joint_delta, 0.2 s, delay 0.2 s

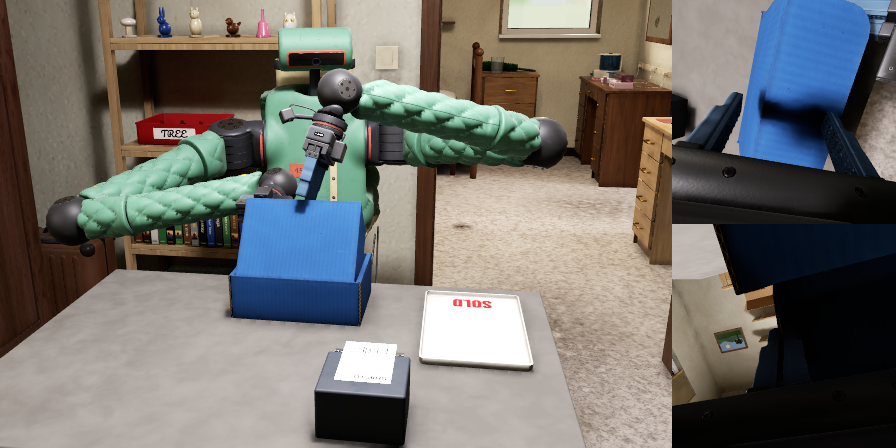R joints 76 41 -75 130 3 -100 81, 765 -124 135, 97 -20 -17, 20 98 1, 2. L joints 99 33 -77 105 -92 81 -30, 783 -15 213, 34 -32 -88, -90 16 -40, 78. Torso joints 449. Base. Camera 2054 13 550, -95 2 -30, 2 100 -1

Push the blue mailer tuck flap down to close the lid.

R500500501501500498501498 L497501500504495499503501
